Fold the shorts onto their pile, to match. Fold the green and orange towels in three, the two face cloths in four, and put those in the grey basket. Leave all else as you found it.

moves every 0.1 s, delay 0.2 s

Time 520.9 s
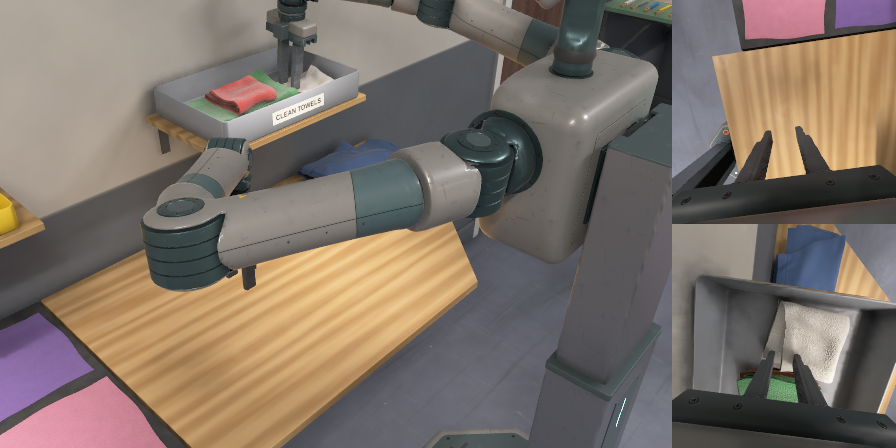C534 R469663646493599507573510432033e559607632 L452705505500600500427500568043e453623421

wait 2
R502502500
R502502500500500501495
R503502499
R504502499500500501495
R504502498500500500500
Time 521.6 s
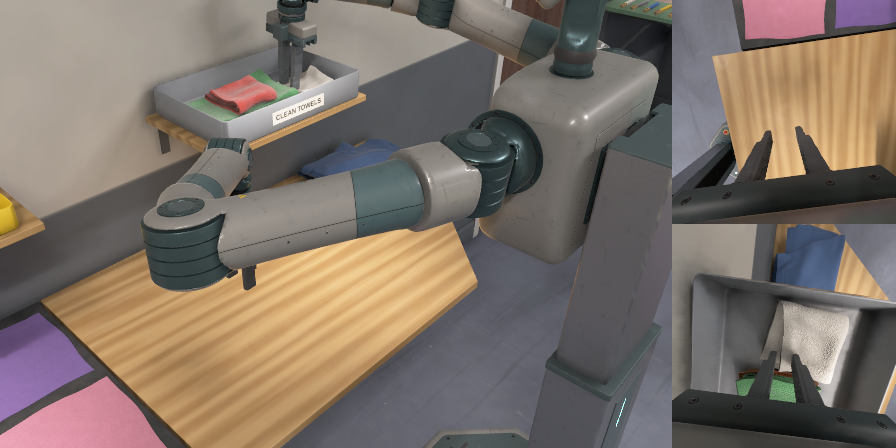C534 R469664646493599507573510432028e559607632 L452706505500600500427500568043e453623421

R504502498500500500495
R505501497
R505501497500500500494
R505501497
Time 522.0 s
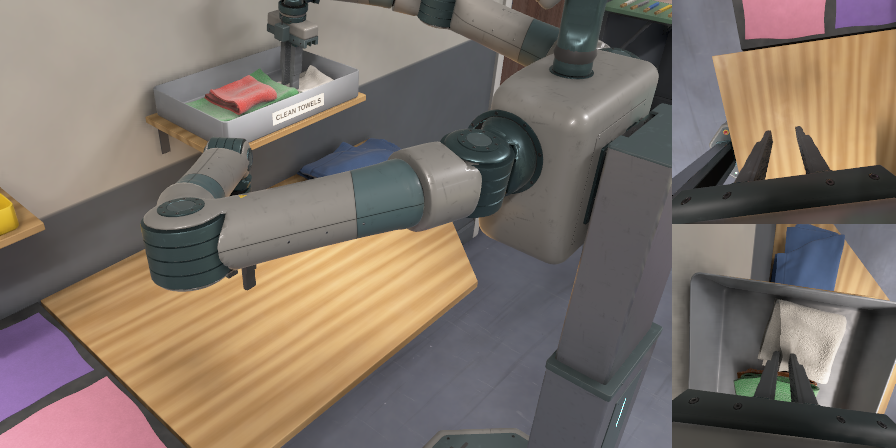C534 R470664645492599507573510432018e560607633 L452706505500600500427500568043e453623421

R505501497500500500494
R506501496500500500494
R506501496
R506501497
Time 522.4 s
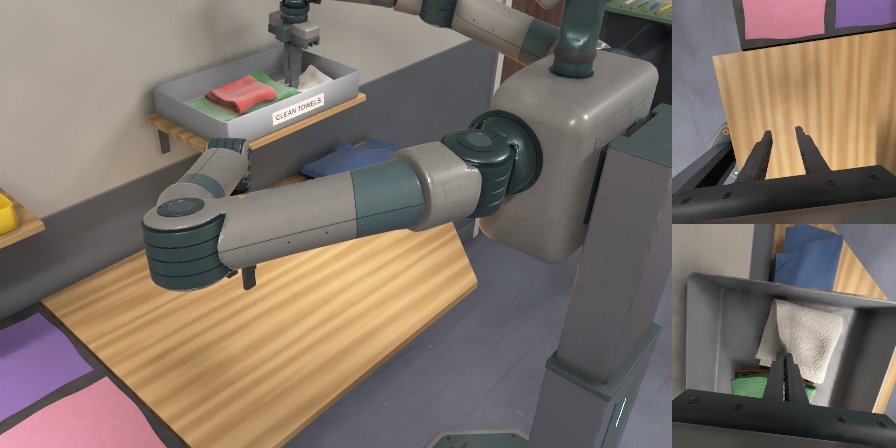C534 R471664644492599507573510432004e561607634 L452706505500600500427500568043e453623421

hold
hold
hold
hold
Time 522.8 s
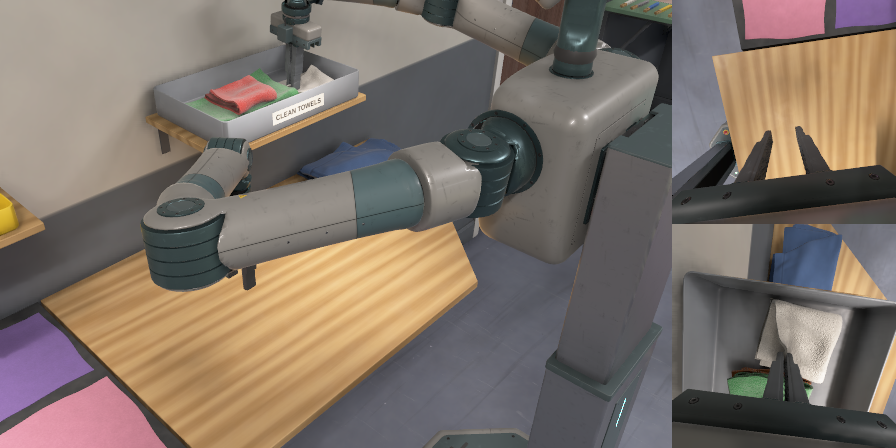C534 R472664643492599507573511432004e562607635 L452706505500600500427500568043e453623421

R502499500
R502497500
R501496502
R500495504
R498496507499500500500
R496497508
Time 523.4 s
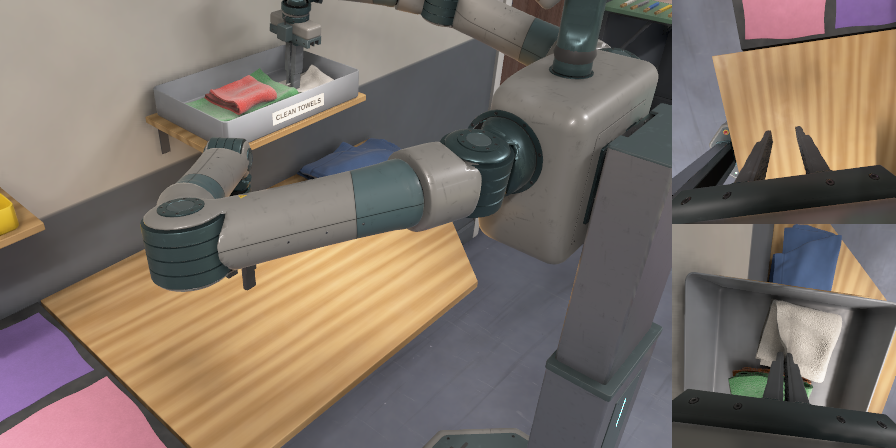C534 R471663644493599507573510432004e562607635 L452706505500600500427500568043e453623421

R496499508499500499500
R496499508
R497499507
R498499506
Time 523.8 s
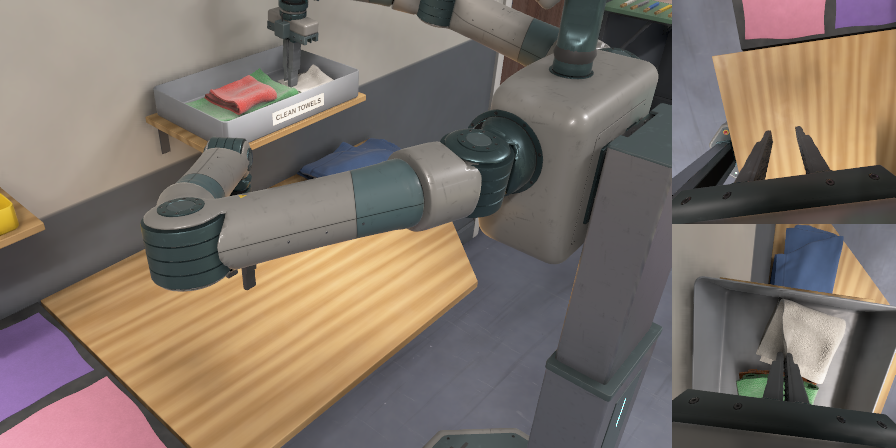C534 R470662646493600506573509432004e559606633 L452706505500600500427500568043e453623421

hold
hold
hold
hold
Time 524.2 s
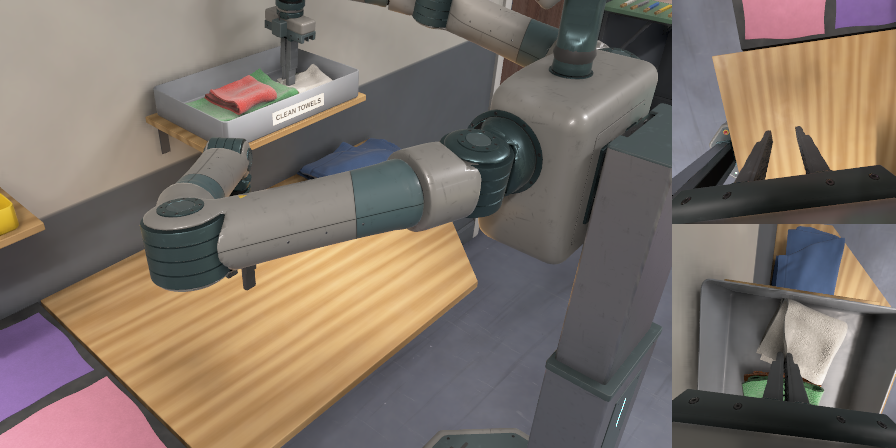C534 R468662648494600506573509432004e557607630 L452706505500600500427500568043e453623421

R502497499
R502494499
R503491498
R503488499501500501500
R503487500501500502500
R501487503502500502500
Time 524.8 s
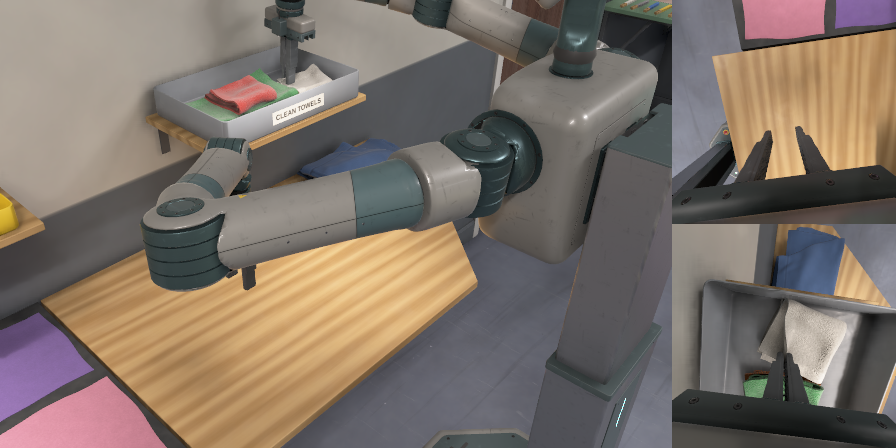C534 R468661648494600506573509432004e557606630 L452706505500600500427500568043e453623421

R499491506502500502500
R497496508502500502500
R497500508501500502500
R498501507501500502500
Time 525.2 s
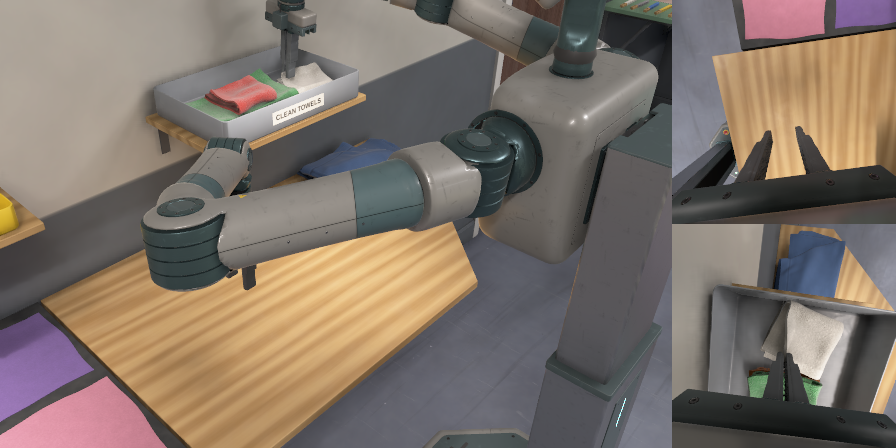C534 R468657649492599508573511432004e558604630 L452705505500600500427500568043e453623421

R500501504
hold
hold
hold
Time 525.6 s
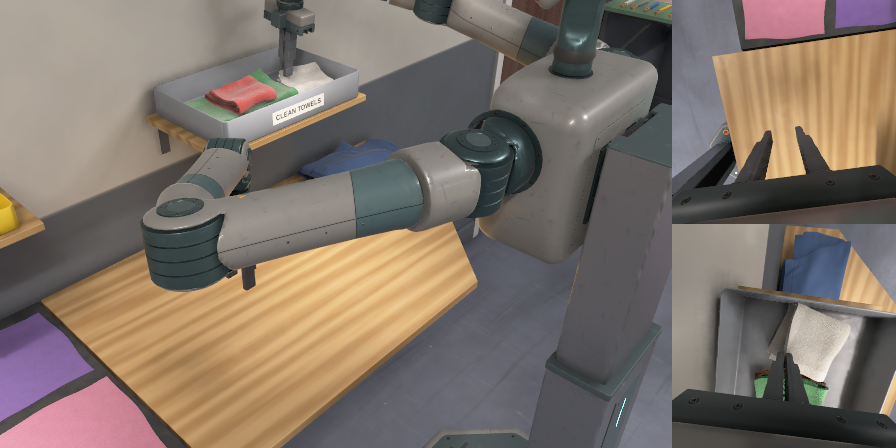C534 R467658651490599509572514432004e557604630 L452706505500600500427500568043e453623421

R502500501
R501500503
R501502505501500501500
R501503506
R501505506
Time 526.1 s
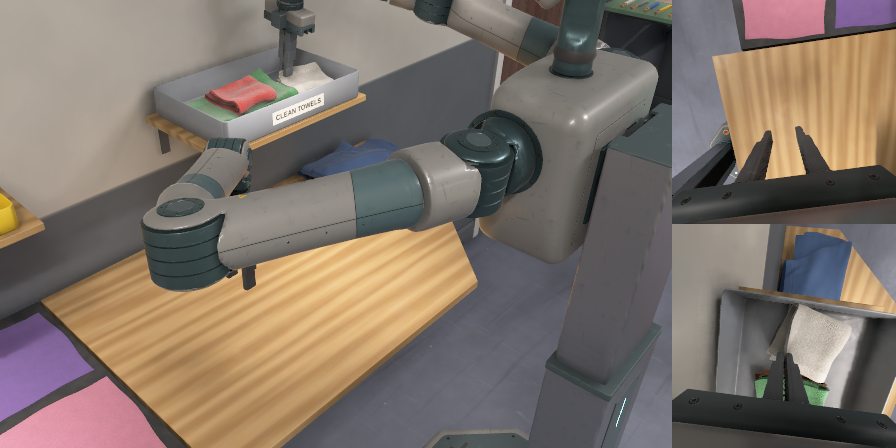C534 R467658652490599509572514433004e557604630 L452706505500600500427500568043e453623421

R501505505501500501500
R501504503
R502503502
R502502501
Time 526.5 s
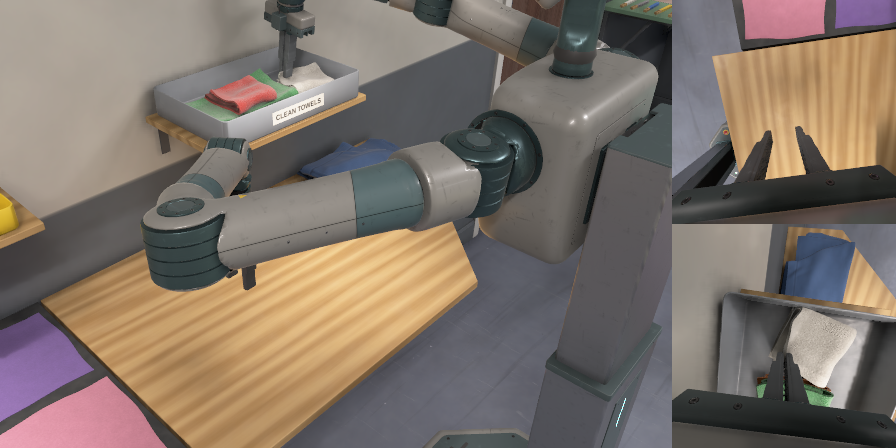C534 R466659654489599510572515433004e557605630 L452706505500600500427500568043e453623421

hold
hold
hold
R500500501500500501511
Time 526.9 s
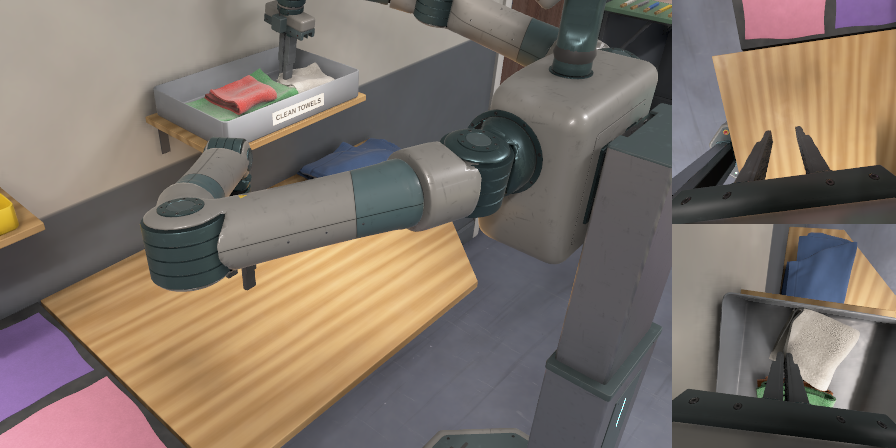C534 R466661654489599511572516433003e557606630 L452706505500600500427500568043e453623421

R499500503501500502521
R497500504
R497499505502500502508
R497497505502500502500
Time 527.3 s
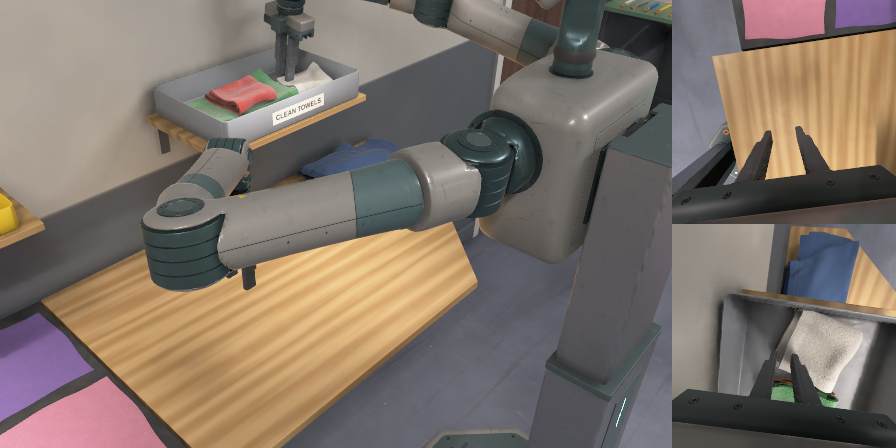C534 R465661655488599511572517433025e557606630 L452706505500600500427500568043e453623421

R497496505502500503500
R497493505503500504500
R497490504503500504500
R499483503503500504500
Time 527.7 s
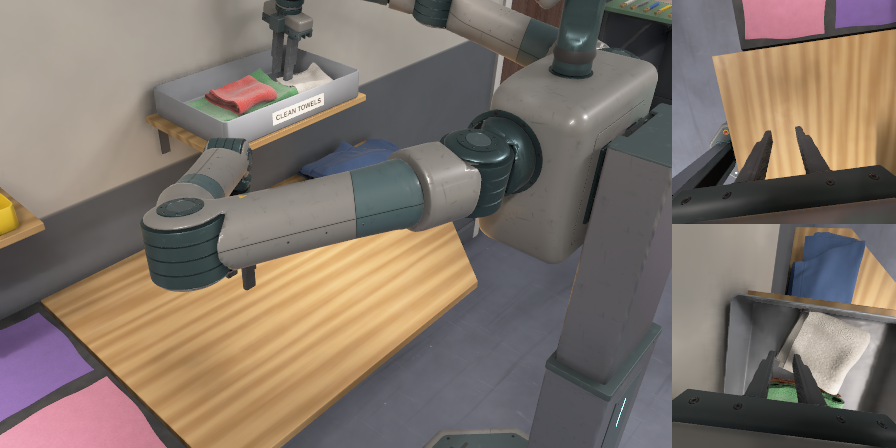C534 R464660657485598514572520433033e557606630 L452706505500600500427500568043e453623421

R501476501503500503504
R506467497
R511461492
R515459489
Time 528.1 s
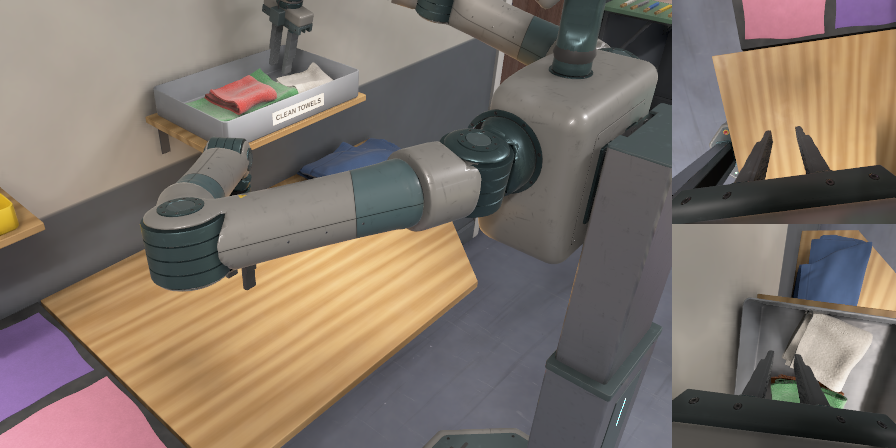C534 R463655658481597517571525434036e558604631 L452706505500600500427500568043e453623421

R517461487499500500504
R516467488
R513475490
R509484494500500500500
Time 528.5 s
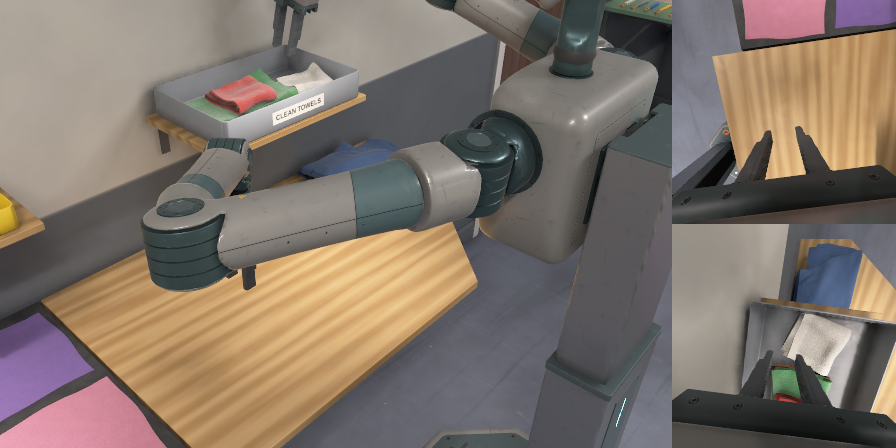C534 R466642654481597518571526434040e562596632 L452706505500600500427500568043e453623421

hold
hold
hold
R511496495
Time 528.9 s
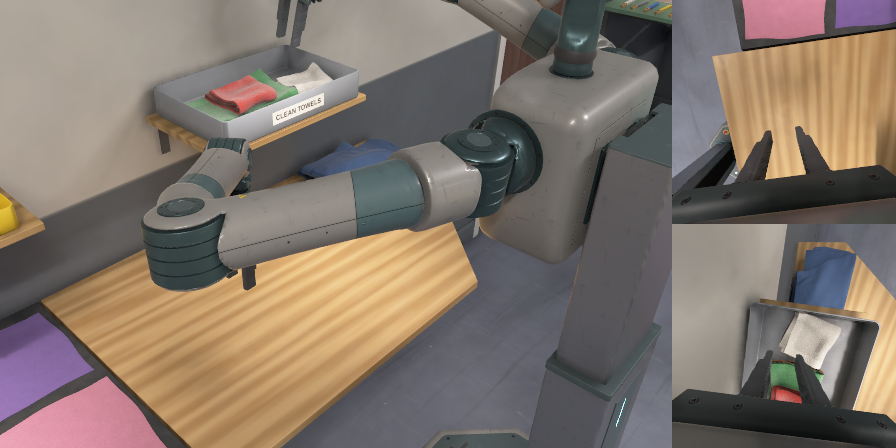C534 R469637652481597518571526434040e564593633 L452706505500600500427500568043e453623421

R520492489500500500504
R535488483
R546486478499500500505
R553488475499500499500
R556491474499500499503
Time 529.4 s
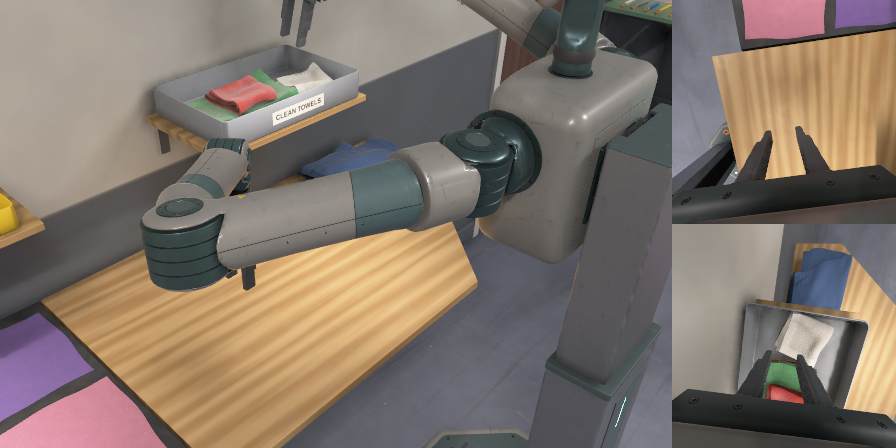C534 R473635649481597518571526434044e569591636 L452706505500600500427500568043e453623421

R556494474
R557496475498500499503
R557500476497500498500
R559504478497500497500
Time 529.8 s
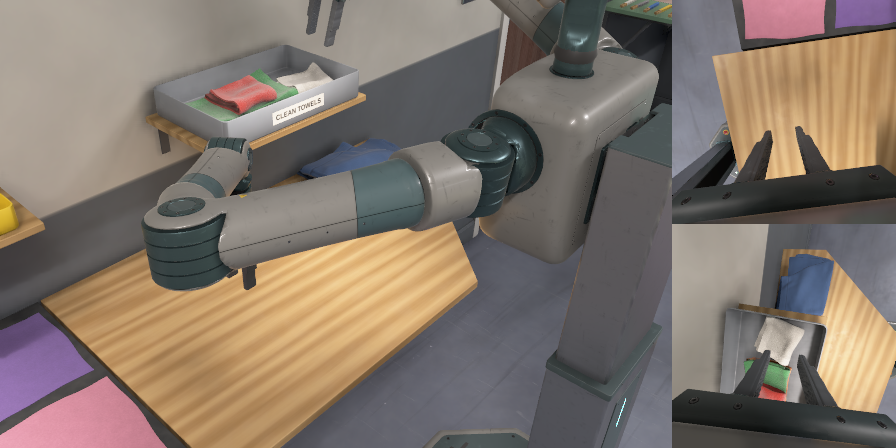C534 R491631640481597518571526434050e584589645 L452705505500600500427500568043e453623421

R558508479497500496500
R558511481497500496505e536504515
R558515482e536505514
R556517484497500497500e536507513
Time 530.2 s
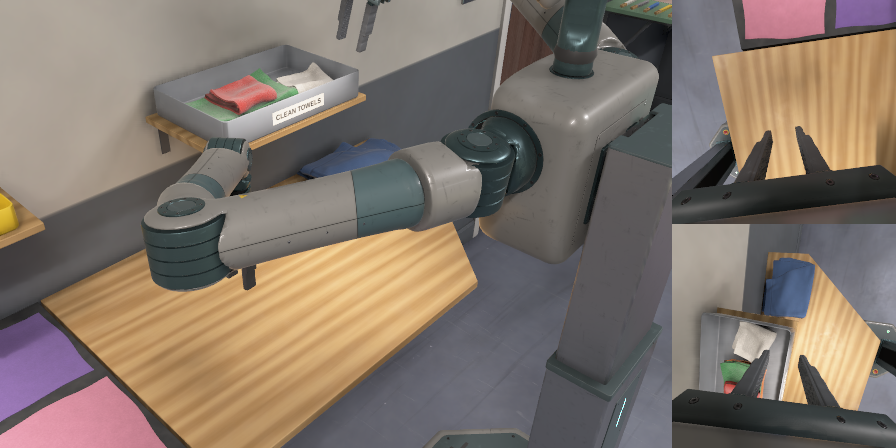C534 R509632632483597516571523434053e598589651 L452706505500600500427500568043e453623421

R549516486
R540514489
R529511492498500498500
R521508495
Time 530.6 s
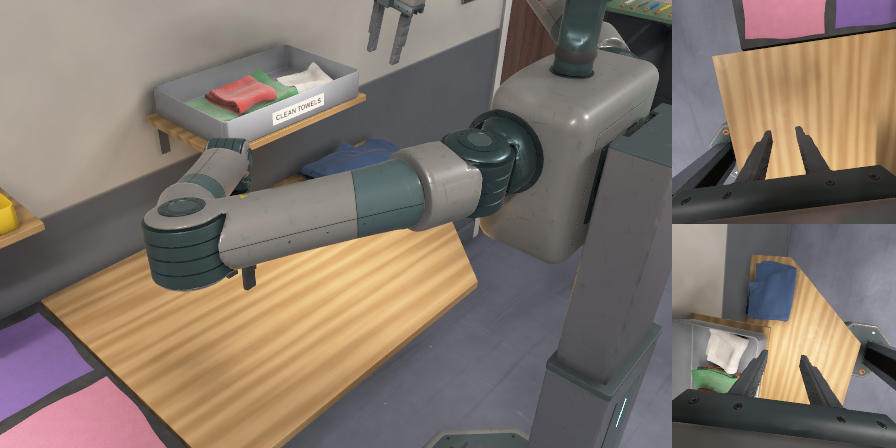C534 R527638625485598513572520433058e611591655 L452706505500600500427500568043e453623421

R512504497
hold
R503500499
hold
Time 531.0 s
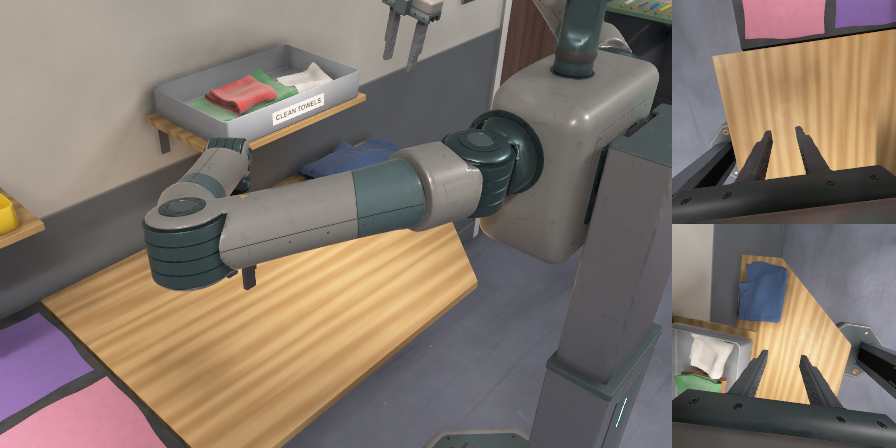C534 R535641623487598512572518433058e616593656 L452706505500600500427500568043e453623421

hold
hold
hold
hold
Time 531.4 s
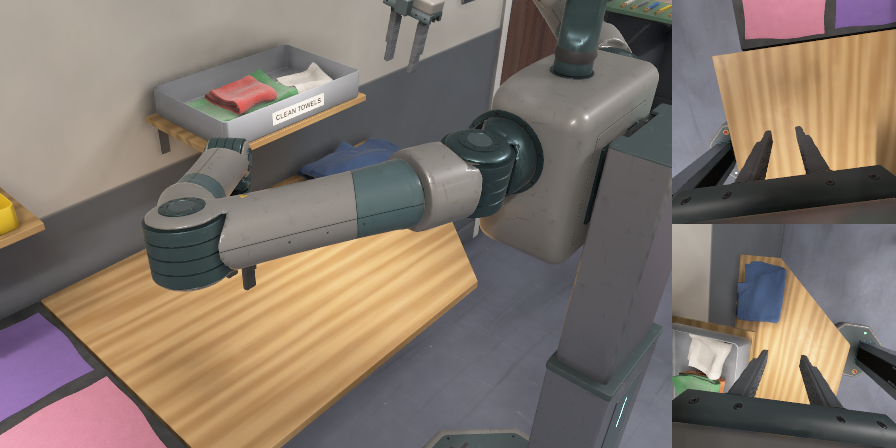C534 R536641623487598512572517433058e616593656 L452706505500600500427500568043e453623421

hold
hold
hold
hold
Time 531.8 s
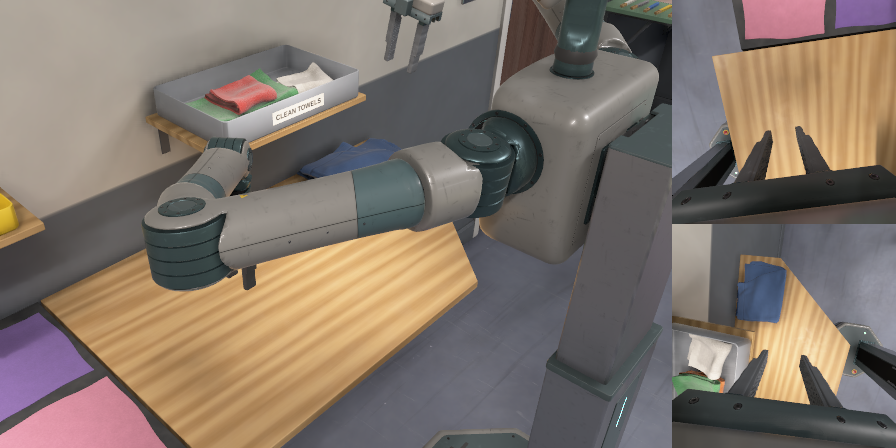C534 R536641623487598512572517433058e616593656 L452706505500600500427500568043e453623421

done
